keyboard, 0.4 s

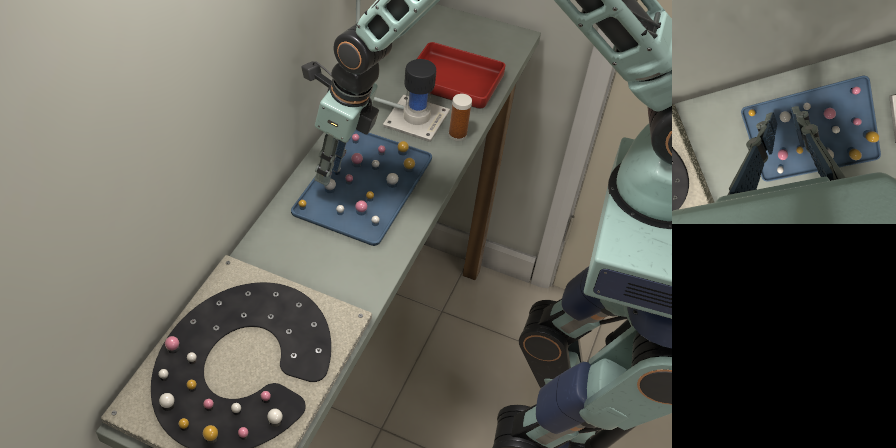R -12 1048 1093, -18 98 10, 45 0 89, 29. Base. Camera 1108, 0 74 67, 100 0 0

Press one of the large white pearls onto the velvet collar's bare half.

> d2 f23 s2
